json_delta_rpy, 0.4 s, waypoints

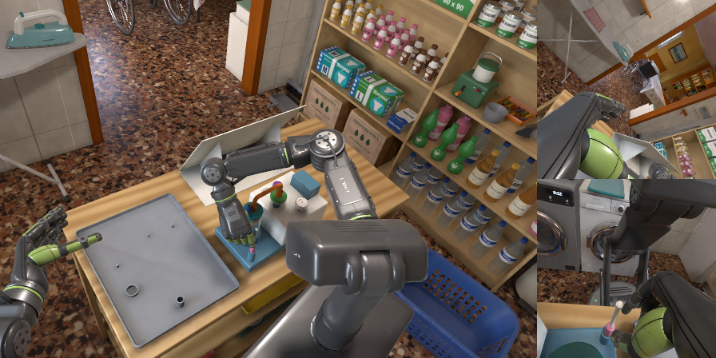R 361 -227 144, -20 -32 -93, -85 53 0, 13, tips 16 27 125, 16 67 126, 6 45 65, -10 41 58, -22 41 52. L 483 162 433, 7 -100 0, -97 -7 25, 96, tips 15 12 123, 21 -106 124, 4 -106 125, -13 -107 122, -28 -104 102. Base. Camera -7 330 1060, 38 -60 -71, -75 -65 15

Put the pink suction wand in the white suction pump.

{"right": {"position": {"x": 3.2, "y": 5.4, "z": 22.0}, "rotation": {"roll": 0.0, "pitch": -0.3, "yaw": 0.0}, "grip": 0.17, "thumb": {"thumb_x": 0.0, "thumb_y": -2.3, "thumb_z": 0.0}, "index": {"index_x": -0.4, "index_y": 1.5, "index_z": 0.1}, "middle": {"middle_x": 0.0, "middle_y": 0.1, "middle_z": 7.0}, "ring": {"ring_x": 0.0, "ring_y": -0.2, "ring_z": 5.0}, "little": {"little_x": 1.3, "little_y": -2.0, "little_z": 7.6}}, "left": {"position": {"x": 0.2, "y": -0.2, "z": -0.2}, "rotation": {"roll": 0.0, "pitch": -0.1, "yaw": 0.0}}, "base": {"forward": 0.2, "left": 0.4, "turn_left": 0.0}}
